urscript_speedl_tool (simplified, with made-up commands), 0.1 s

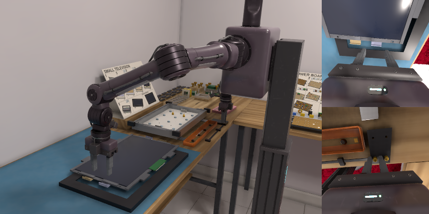R 400 607 1735, 0 100 0, 47 0 89, 20. L -195 547 985, 0 100 0, 88 0 -47, 56. Base. Camera 604, 1 29 96, 100 -3 0

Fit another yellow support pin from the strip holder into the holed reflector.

right: speedl(in_tool([0.000, 0.000, 0.000, 0.00, 0.00, 0.00]), a=5)
right: rq_move(208)
left: speedl(in_tool([-0.001, 0.006, -0.003, 0.00, 0.00, 0.00]), a=5)
left: rq_move(125)
set_base([0.000, 0.000, 0.00])
